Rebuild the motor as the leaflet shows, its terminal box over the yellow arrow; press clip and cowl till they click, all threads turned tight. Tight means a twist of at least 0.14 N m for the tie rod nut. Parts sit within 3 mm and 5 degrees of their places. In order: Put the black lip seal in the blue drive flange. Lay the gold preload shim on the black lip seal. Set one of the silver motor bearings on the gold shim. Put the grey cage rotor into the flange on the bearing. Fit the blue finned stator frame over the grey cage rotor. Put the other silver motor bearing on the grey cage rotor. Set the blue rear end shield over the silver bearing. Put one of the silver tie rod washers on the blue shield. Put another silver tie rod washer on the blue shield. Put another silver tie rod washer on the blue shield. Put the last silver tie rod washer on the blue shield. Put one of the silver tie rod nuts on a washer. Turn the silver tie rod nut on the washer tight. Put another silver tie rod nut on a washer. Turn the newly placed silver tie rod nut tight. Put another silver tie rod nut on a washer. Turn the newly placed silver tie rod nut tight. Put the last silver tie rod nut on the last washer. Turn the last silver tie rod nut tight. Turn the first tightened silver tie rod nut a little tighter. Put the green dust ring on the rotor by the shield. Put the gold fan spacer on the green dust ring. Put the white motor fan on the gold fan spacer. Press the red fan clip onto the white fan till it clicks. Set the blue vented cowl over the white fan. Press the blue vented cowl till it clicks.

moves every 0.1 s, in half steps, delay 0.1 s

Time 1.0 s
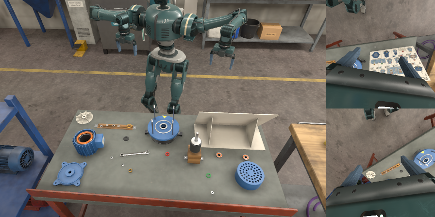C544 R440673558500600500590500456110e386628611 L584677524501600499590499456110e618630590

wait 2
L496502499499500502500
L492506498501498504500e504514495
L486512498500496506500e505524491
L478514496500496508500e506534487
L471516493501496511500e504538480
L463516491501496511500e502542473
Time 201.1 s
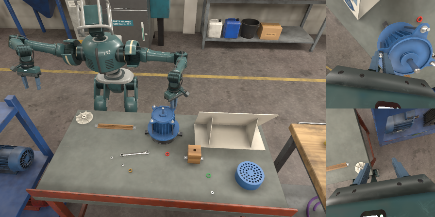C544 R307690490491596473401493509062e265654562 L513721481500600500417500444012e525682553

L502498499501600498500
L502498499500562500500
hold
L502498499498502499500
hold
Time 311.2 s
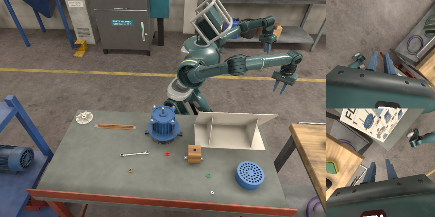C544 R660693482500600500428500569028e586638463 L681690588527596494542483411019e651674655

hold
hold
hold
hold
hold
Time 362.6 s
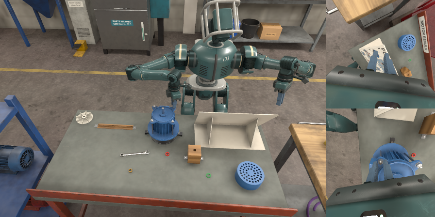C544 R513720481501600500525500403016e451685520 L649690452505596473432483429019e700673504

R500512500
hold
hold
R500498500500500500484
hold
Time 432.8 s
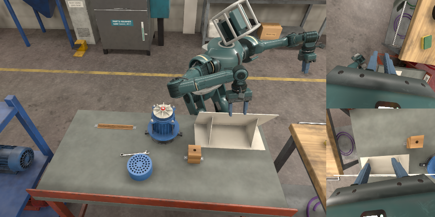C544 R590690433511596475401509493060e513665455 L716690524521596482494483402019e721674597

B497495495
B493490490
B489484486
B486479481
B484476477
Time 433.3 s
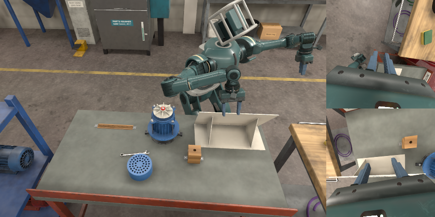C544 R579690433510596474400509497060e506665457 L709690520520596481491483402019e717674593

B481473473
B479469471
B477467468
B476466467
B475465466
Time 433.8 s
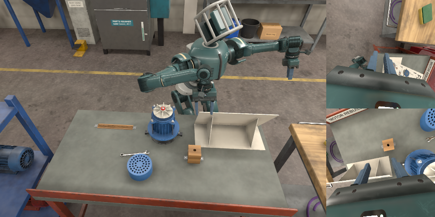C544 R544690435507596474401510508060e476665467 L683690507518596479480483404019e701674580

B475465466
B476466468
B477467469
B480470471
B482474474
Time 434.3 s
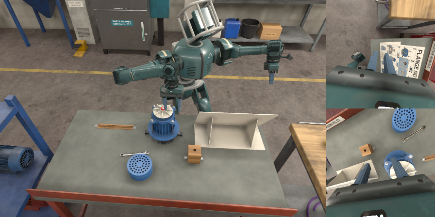C544 R506690443504596473403510520060e441665483 L652690497516596477468483407019e679674566

B484477478
B487481482
B490486486
B494491491
B497496496
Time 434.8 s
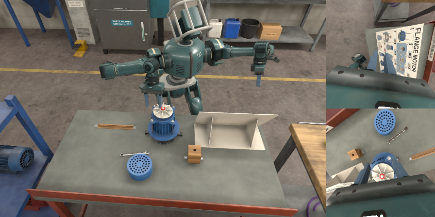C544 R484690450502596473404510527060e421665495 L634690492514596476461483409019e664674559

B500497498
B501495496
B502490493
B503485489
B504481486
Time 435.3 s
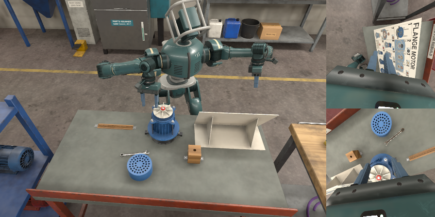C544 R479690449501596472405509529060e416665496 L629690489513596476460483410019e661674556

B504477483
B505474480
B506471478
B506468477
R500500500 B506466475
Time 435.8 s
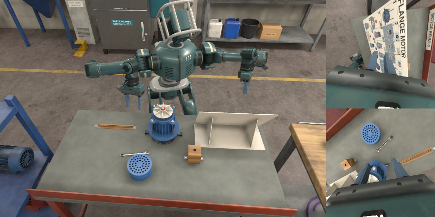C544 R457690447499596473407509536060e399665498 L610690476511596475453483413019e647674541

B506465473
B506464472
B507463473
B507463473
B507464473
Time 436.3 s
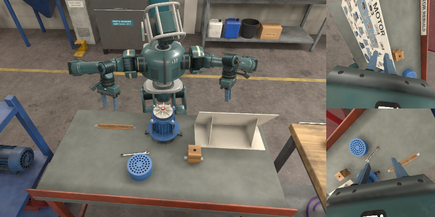C544 R425690447496596473412510546060e374665504 L581690459509596474444483419019e625674521

B506465473
B506467475
B506469477
B505472479
B505475481
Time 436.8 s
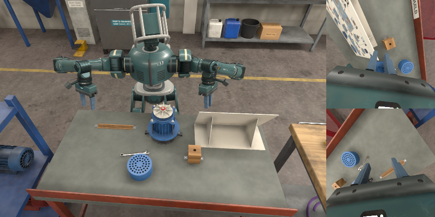C544 R397690449494596473416510554060e350665511 L553690447506596473437483425019e602674503

B504479484
B503482487
B503486490
B502491493
B501496496
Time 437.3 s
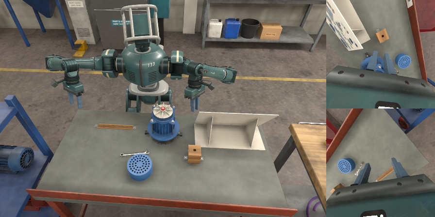C544 R381690452492596474419510558060e337665517 L537690441505596473433483428019e588674494

hold
hold
hold
hold
R522512481503478503500 L479514486503492505540e491490489
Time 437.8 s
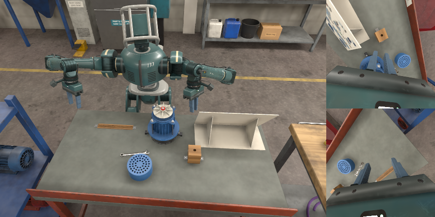C544 R380690452492596474420509559060e336665518 L536690441505596473432483428019e586674493

R546526464508454507500 L455530468505484510540e477490470
R563538448512438508500 L439542453509478513540e464500452
R573542442510430507500 L430548448513474514500e456510443
R578544440509424505500 L426550447513474514500e448512441
R576544439509424505500 L426550447511474514500e449514447
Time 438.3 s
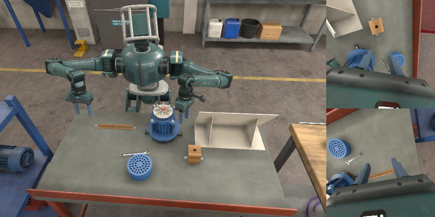C544 R396698441498598480401501512060e342663505 L521700430499598481449483416051e579674484

R576542439507424504500 L426548447511472514500e446514451
R576542439506424502500 L426548447513472514500
R576542441504424501500 L426548447513474514500
R576542439502424501500 L426550447513474512500
R577542437501424498500 L426550447514472510500
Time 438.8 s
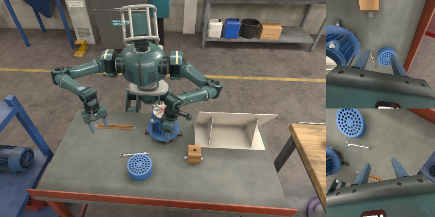C544 R417710425507599489418499442060e358666485 L501713415489599492474489404059e562678469

R576542439501424496500 L430548448514472510500
R576542441499424496500 L440544455512478510500
R574542440497426495500 L454540466508484507500
R563540450495438494500 L471538479505490504500
R547538462495452494500 L484538489501494502500
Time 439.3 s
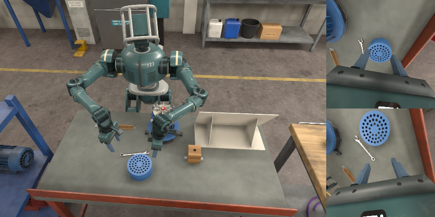C544 R439722409516599498476502403060e381674470 L485726403483598501495500400059e543684460

R528536475497470497500 L495522496
R515534486496484499500
R506522495498494499500
hold
hold
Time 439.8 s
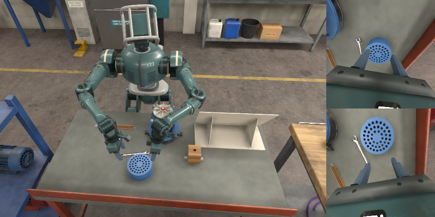C544 R445730404518598499496500400060e391679467 L484730402482598500496500400059e540687460

hold
Le501488498
Le502476499
Re500496500 Le504468501
Le502462501
L502502499e500466500
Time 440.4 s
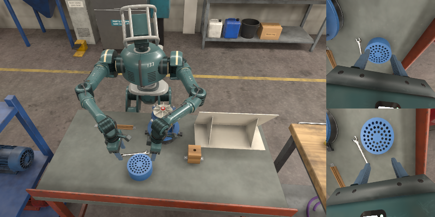C544 R445730404518598499496500400060e391679467 L484730402482598500496500400059e541682460

Le499466502
Le497460503
Le494458505
Le493470502
hold
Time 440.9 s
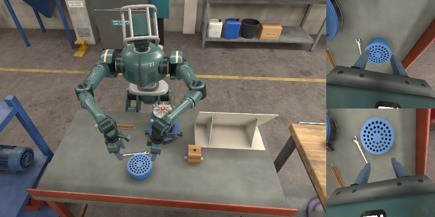C544 R445730404518598499496500400060e391679467 L484730402482598500496499400059e541672460

L500500500
hold
hold
R500520500 L500520500
R501542498 L500542500
R501562498 L500560500
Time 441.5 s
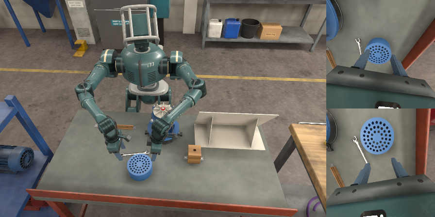C544 R445732404518598499496500400060e391680467 L484731402482598500496499400059e540671460

R500568500 L500566500500498500500e495528494
R499556502 L500556500e495522496
R500540500 L500540500500500500500e496514499
R500520500 L500520500e495510496
R500506500 L500506500
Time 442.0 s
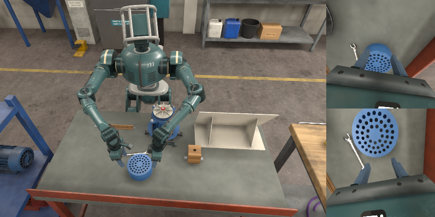C544 R445747404518598499496500400060e392688467 L484746402482598500497500400059e539677459

hold
hold
R504512501 L494510498
R508524502 L490522499
R506532500 L491532502
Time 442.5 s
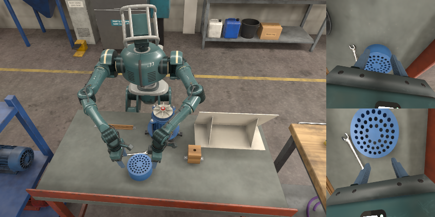C544 R445748404518598499496500400060e392688467 L484748402482598500497500400059e539679459

R502534499 L498534501
R500536500 L500536500
R500534500 L500536500
R500534500 L500534500
R502530501 L500530500
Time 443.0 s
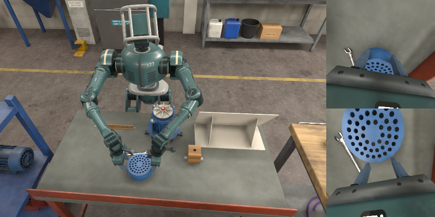C544 R446758404519598499496500400060e394693467 L482758402482598500497500400059e537684459

R506516500 L494516500
R508506500 L491506502
R508500500 L492500500
R508500500 L492500500
hold
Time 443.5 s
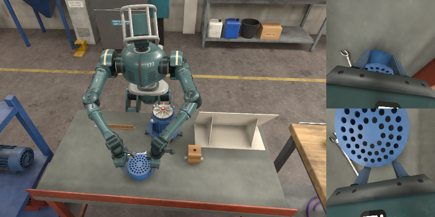C544 R447762404518598499496500400060e396695467 L482762402482598500497500400059e535687458

hold
R508474500 L492474500
R508448500e494488498 L493448502e506464500
R511426505499498498500e486464498 L494424507e513452504
R512414510 L497414512e519450506
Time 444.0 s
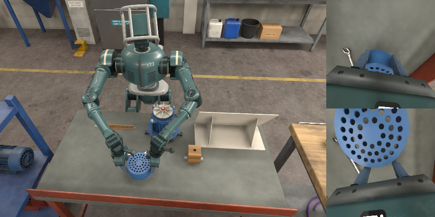C544 R447759404517598499496500400060e395694467 L481758402483599500497500400059e536683458

R520408518501496496500 L502410521501498502500e530450511
R525408528501494496500 L509408534501496502500e541448516
R531410543499492498500 L516410551501494504500e557446525
R539412553499490498500 L521412563499492504500e565444534
R543412560501490496500 L525412570499490502500
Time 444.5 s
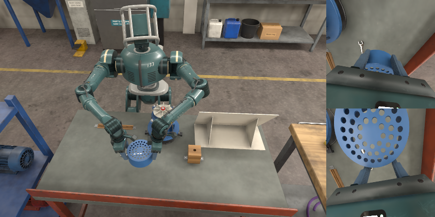C544 R450734410517599499499500400060e390681467 L485733409483599500500500400060e546669462

R544414563501490496500 L527416572501490502500
R544416563501488496500 L527418572501492502500
R544418563501488496500 L527418572501492502500
R543418565501488496500 L526416574501490504500e550464550
R545420565501488496500 L528420575501490504500e547466553
